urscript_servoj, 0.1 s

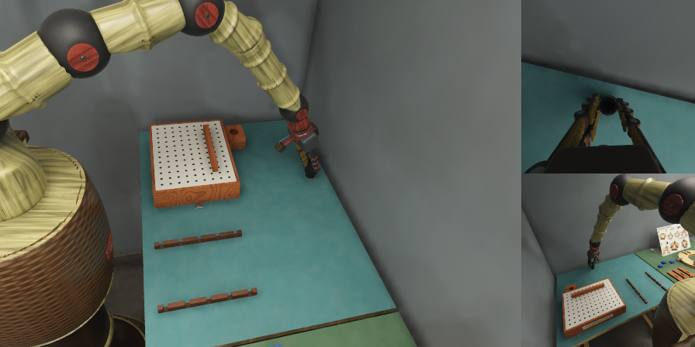R joints -23 64 5 74 0 12 1, 796 328 918, 39 16 -91, 39 -92 0, 34. Torso joints 409. Base. Camera 432 -581 1743, 15 72 -68, 99 -14 8
servoj([-0.4041, 1.1208, 0.0833, 1.2867, -0.0082, 0.2104, 0.0154])
rq_move(190)
set_torso([0.409])
set_base([0.000, 0.000, 0.0000])

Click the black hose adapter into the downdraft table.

servoj([-0.4029, 1.1206, 0.0839, 1.2872, -0.0056, 0.2097, 0.0119])
rq_move(252)
set_base([0.000, 0.000, 0.0004])
